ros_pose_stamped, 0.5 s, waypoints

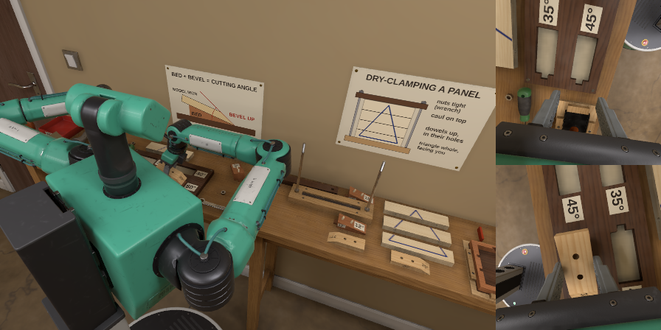R 365 317 83, -13 32 -94, 93 37 0, 43. L 285 535 139, 1 -1 -100, -93 -36 -1, 54. Base. Camera -155 -550 885, 59 52 -62, 68 -74 2
right_pose: {position: {x: 0.3646, y: 0.3175, z: 0.0825}, orientation: {x: -0.554, y: -0.814, z: -0.096, w: 0.146}}
right_gripper: {position: 0.0428}
left_pose: {position: {x: 0.2853, y: 0.5350, z: 0.1387}, orientation: {x: -0.826, y: 0.564, z: -0.005, w: 0.000}}
left_gripper: {position: 0.0543}
base: {forward: 0.0000, left: 0.0000, turn_left: 0.000}

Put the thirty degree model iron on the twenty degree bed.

right_pose: {position: {x: 0.3676, y: 0.3197, z: 0.0761}, orientation: {x: -0.556, y: -0.812, z: -0.100, w: 0.146}}
right_gripper: {position: 0.0330}
left_pose: {position: {x: 0.2852, y: 0.5354, z: 0.1385}, orientation: {x: -0.826, y: 0.564, z: -0.006, w: 0.000}}
